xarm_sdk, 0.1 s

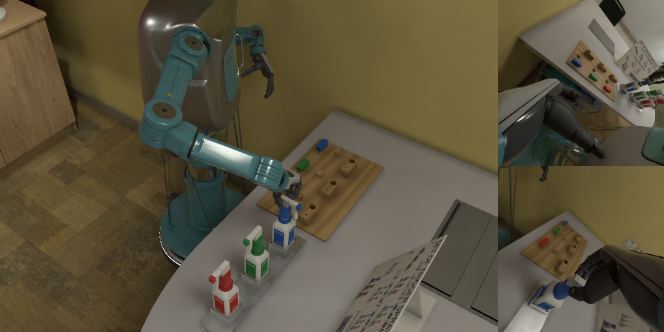R 366 -477 227, 0 1 -100, 55 84 0, 23, tips 15 28 124, 21 65 125, 4 66 125. L 190 133 183, -32 -92 -22, -80 14 58, 96, tips 15 12 123, 21 -106 124, 4 -106 125. Base. Camera 428 -1448 1281, -12 71 -69, 99 16 -1
right.set_servo_cartesian([366.4, -476.8, 226.5, 179.7, -0.1, 146.9])
right.set_gripper_position(203)
right.move_thumb(15.1, 27.8, 124.5)
right.move_index(20.8, 65.5, 125.0)
right.move_middle(4.3, 66.0, 125.2)
left.set_servo_cartesian([190.4, 132.6, 183.2, 111.0, -51.7, -36.0])
left.set_gripper_position(850)
left.move_thumb(15.2, 12.0, 123.1)
left.move_index(21.2, -105.7, 124.2)
left.move_middle(4.1, -106.2, 125.3)
base.move(0.0, 0.0, 0.0)

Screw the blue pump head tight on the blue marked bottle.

right.set_servo_cartesian([366.3, -476.9, 226.5, 179.8, 0.0, 146.7])
right.set_gripper_position(178)
right.move_thumb(15.1, 30.8, 124.5)
right.move_index(20.8, 64.0, 125.0)
right.move_middle(4.3, 63.5, 125.2)
left.set_servo_cartesian([190.6, 132.5, 183.0, 111.0, -51.8, -36.0])
base.move(-0.2, -0.1, 0.0)
